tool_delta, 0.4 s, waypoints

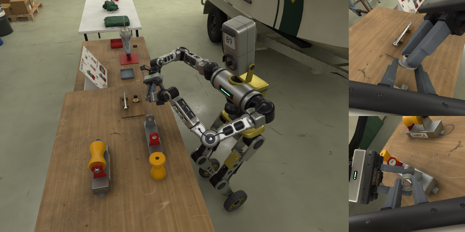R -133 755 1062, -14 46 -88, -81 45 37, 21. L -130 775 1043, -58 58 58, 81 28 52, 34. Base. Camera 961, 0 65 76, 100 -1 0

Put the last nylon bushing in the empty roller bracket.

R500500500500500500519 L500500500500500500466 B500500500
